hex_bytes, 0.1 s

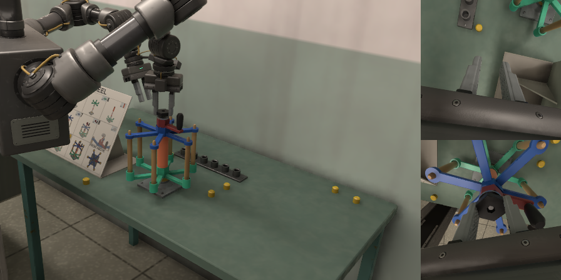R -120 494 1335, 0 100 0, 99 0 -17, 37. L -211 539 1588, 32 91 -25, -62 0 -78, 29. Base. Camera 766, 2 40 92, 100 -6 0

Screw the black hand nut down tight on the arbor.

8008008008017FEA7EBFA800800800800800800BD9800800800
